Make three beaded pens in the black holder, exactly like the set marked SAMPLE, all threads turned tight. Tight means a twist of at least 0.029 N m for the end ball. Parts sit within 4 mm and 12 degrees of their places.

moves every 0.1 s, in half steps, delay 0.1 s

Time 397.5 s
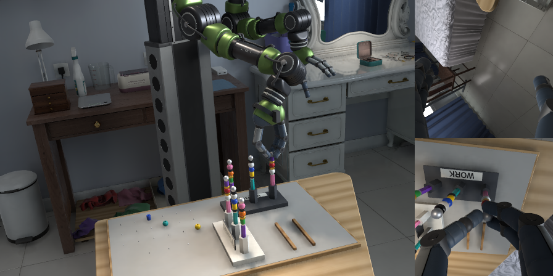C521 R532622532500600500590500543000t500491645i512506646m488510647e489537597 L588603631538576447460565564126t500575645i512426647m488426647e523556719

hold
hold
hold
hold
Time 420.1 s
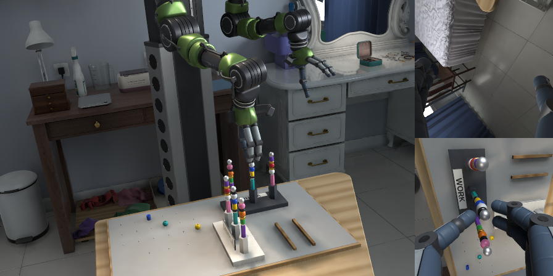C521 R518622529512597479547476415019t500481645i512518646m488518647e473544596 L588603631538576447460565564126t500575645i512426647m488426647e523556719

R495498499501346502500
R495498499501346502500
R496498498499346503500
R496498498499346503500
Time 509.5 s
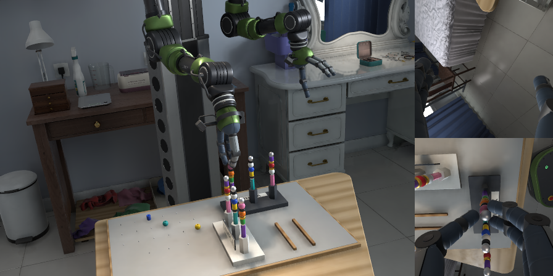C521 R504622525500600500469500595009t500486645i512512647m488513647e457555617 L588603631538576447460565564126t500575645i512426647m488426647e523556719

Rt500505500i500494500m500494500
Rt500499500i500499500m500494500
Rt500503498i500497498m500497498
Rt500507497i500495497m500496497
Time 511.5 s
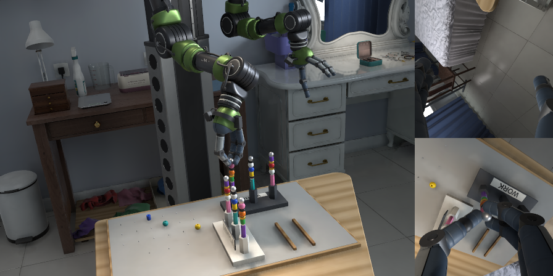C521 R504622525501600500576500565000t500490645i512507646m488508646e469550606 L588603631538576447460565564126t500575645i512426647m488426647e523556719

R500496500501594502500
R500496500501592502500
R498498501500588500500
R498498501500572500500
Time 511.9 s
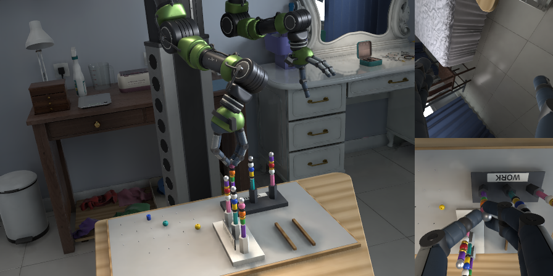C521 R504622525500600500598500521000t500490645i512507646m488508646e474544597 L588603631538576447460565564126t500575645i512426647m488426647e523556719

R497496502501548502500
hold
hold
R499498503
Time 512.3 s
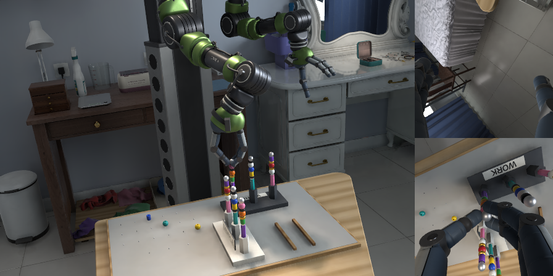C521 R504622525500600500600500496000t500490645i512507646m488508646e476542593 L588603631538576447460565564126t500575645i512426647m488426647e523556720

hold
hold
hold
hold
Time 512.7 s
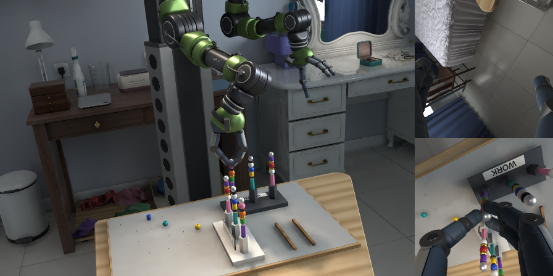C521 R504622525499600500600501495000t500490645i512507646m488508646e476541593 L588603631538576447460565564126t500575645i512426647m488426647e523556720

hold
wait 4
Rt500504498i500497499m500497499
Rt500501500i500499500m500499500
Rt500499500i500501500m500501500
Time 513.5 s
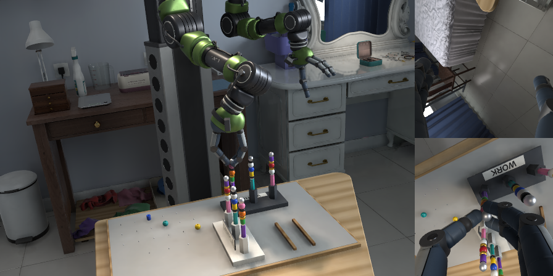C521 R504622525499600500600501495001t500490645i512507646m488508646e476541593 L588603631538576447460565564126t500575645i512426647m488426647e523556719

Rt500498500i500502500m500502500
Rt500497500i500504500m500504500
Rt500495500i500506500m500505500
Rt500494500i500510500m500508500
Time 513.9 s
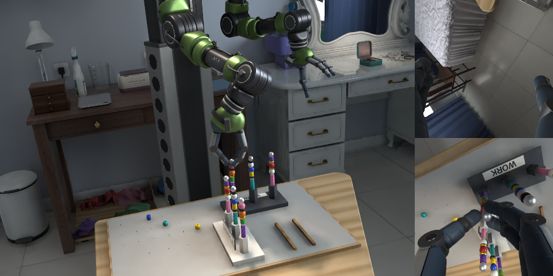C521 R504622525499600500600501495006t500487645i512510647m488511646e476541593 L588603631538576447460565564126t500575645i512426647m488426647e523556719

Ri500507500
Ri500504500m500504500
hold
R498498501499494498500
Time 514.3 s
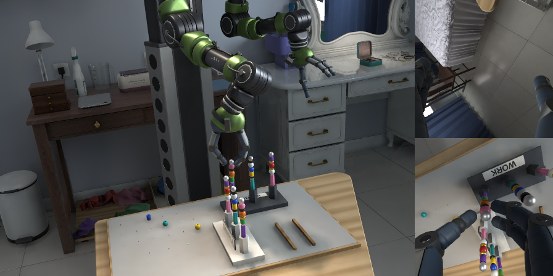C521 R504622525499600500600501495018t500482645i512518647m488517646e476541593 L588603631538576447460565564126t500575645i512426647m488426647e523556719

R496498500499472498500
R494500501499444498500
R494500501500410500500
R496498500498386501500
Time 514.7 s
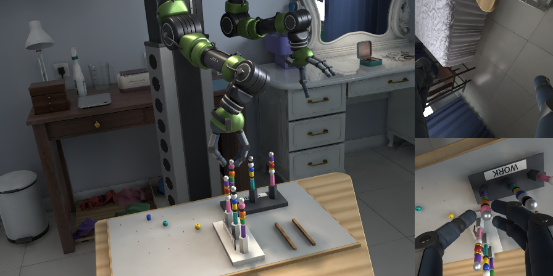C521 R504622525500600500599500511019t500482645i512518647m488518646e474543595 L588603631538576447460565564126t500575645i512426647m488426647e523556719

R498498501498372501500
R498498501498366501500
R500498500498362501500
R500498500498362501500
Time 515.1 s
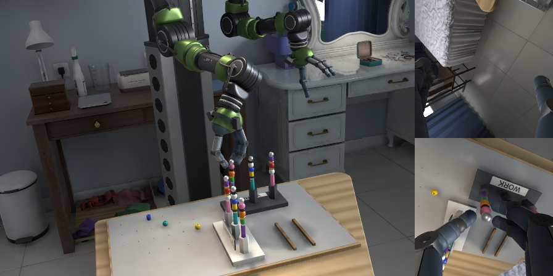C521 R504623525500600501564499577019t500482645i512518647m488518646e467551608 L588603632538576447460565564126t500575645i512426647m488426647e523556719

R500498500497362499500
R500498500497366499500
R499496498496378498500
R499496498496398498500
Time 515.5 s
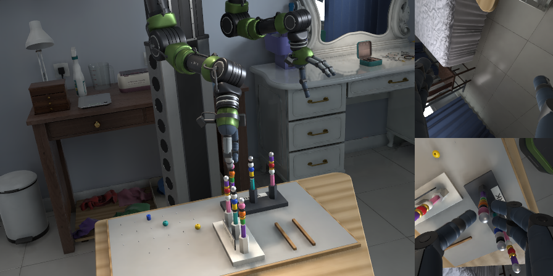C521 R504623525499600502506498600019t500482645i512518647m488518646e461554614 L588603631538576447460565564126t500575645i512426647m488426647e523556719

R499496498496432498500
hold
hold
hold
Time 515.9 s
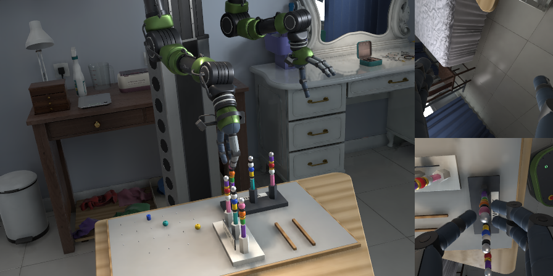C521 R504622525500600500470500595019t500482645i512518647m488518646e457555617 L588603631538576447460565564126t500575645i512426647m488426647e523556719

hold
hold
Rt500505500i500495500m500495500
hold
Rt500505500i500495500m500495500
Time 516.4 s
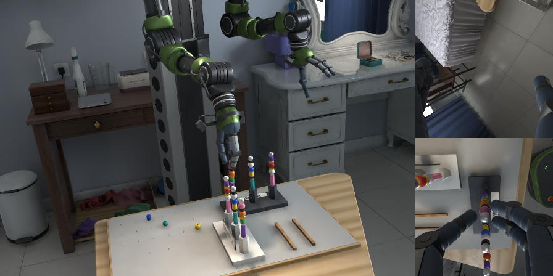C521 R504622525500600500469500595012t500485645i512515647m488515647e457555617 L588603631538576447460565564126t500575645i512426647m488426647e523556719

Rt500505500i500495500m500495500
Rt500505500i500495500m500495500
Rt500501500i500495500m500495500
Rt500499500i500494500m500500499
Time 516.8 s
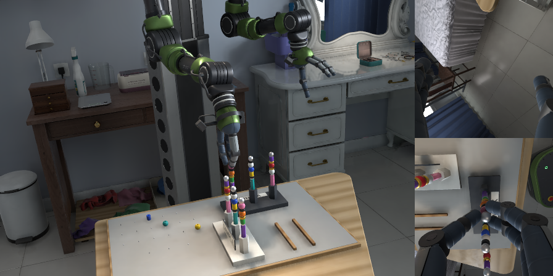C521 R504622525500600500469500595005t500489646i512509647m488512647e457555617 L588603631538576447460565564126t500575645i512426647m488426647e523556719

Rt500502499i500499499m500498499
Rt500506498i500498499m500496499
Rt500510497i500497498m500493498
Rt500508497m500492497
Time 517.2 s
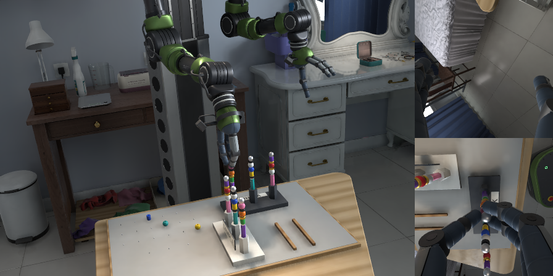C521 R504622525500600500469500595002t500490645i512506646m488512647e457555617 L588603631538576447460565564126t500575645i512426647m488426647e523556719

R499498505
R498498508500506500500m500491497
R498498508500526500500t500505498m500492497
R497498506500552500500t500504499i500499500
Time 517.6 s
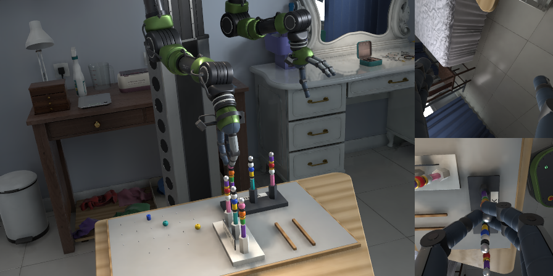C521 R504622525500600500472500596001t500491645i512505645m488512647e457555617 L588603631538576447460565564126t500575645i512426647m488426647e523556719

R499498505500572500500m500493497
R499498503500586500500t500504498i500501500
R501498502498590501500t500505498i500500499m500495498
R502498499498594501500m500494498
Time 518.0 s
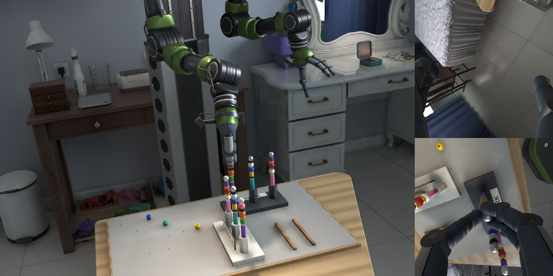C521 R504622526500600501506499600000t500490645i512504645m488511647e459555616 L588603631538576447460565564126t500575645i512426647m488426647e523556719

R502498499498594501500t500506498m500493498
R502496499498594501500t500507497m500492497
R500496500498594501500i500500501
R500496500500594500500
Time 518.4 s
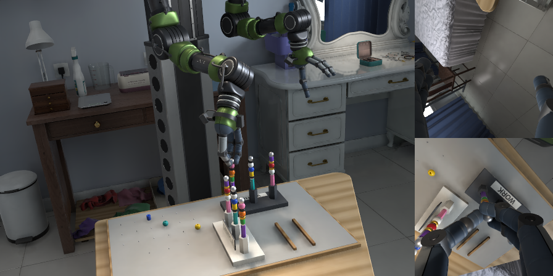C521 R504623526500600500558500581000t500492645i512502644m488511647e465552610 L588603631538576447460565564126t500575645i512426647m488426647e523556719

R502496499500594500500i500501501
R503498501500594500500
R501498502501594502500
R501496502501594502500
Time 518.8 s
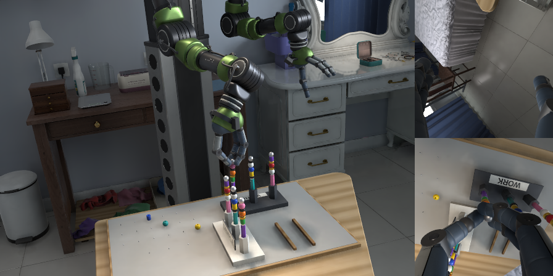C521 R504623525501600499587500549000t500492645i512501643m488512647e469549604 L588603631538576447460565564126t500575645i512426647m488426647e523556719

R500496500501590502500
R500496500501582502500
R500496500502558499500
R498496501502534499500
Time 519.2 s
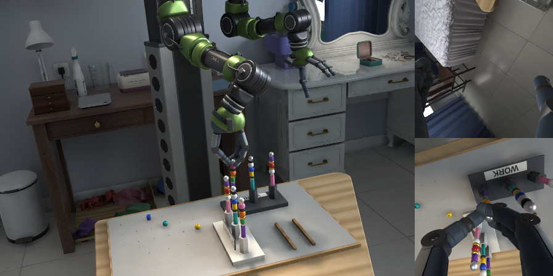C521 R504623525499600499600501501000t500492644i512500643m488512647e475542594 L588603631538576447460565564126t500575645i512426647m488426647e523556719

hold
R499498503
Rt500504498m500492497
Rt500505498
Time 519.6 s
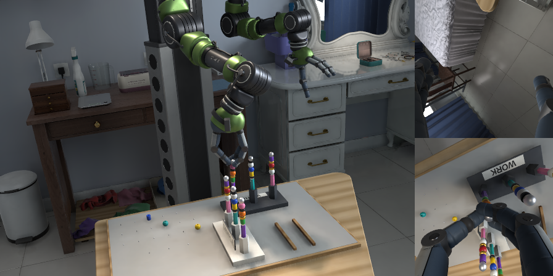C521 R504622525500600500600500495000t500493644i512499643m488512647e476542593 L588603631538576447460565564126t500575645i512426647m488426647e523556720

hold
Rt500500499i500508503m500496498
Rt500492501i500516504m500503499
Rt500487501i500520504m500507499
Rt500488501i500521504m500507499
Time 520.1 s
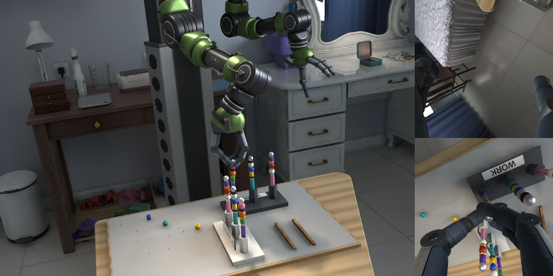C521 R504622525500600500600500495003t500489645i512504644m488514647e476541593 L588603631538576447460565564126t500575645i512426647m488426647e523556719

Ri500515502m500506500
Ri500505500m500503500
hold
Ri500498500
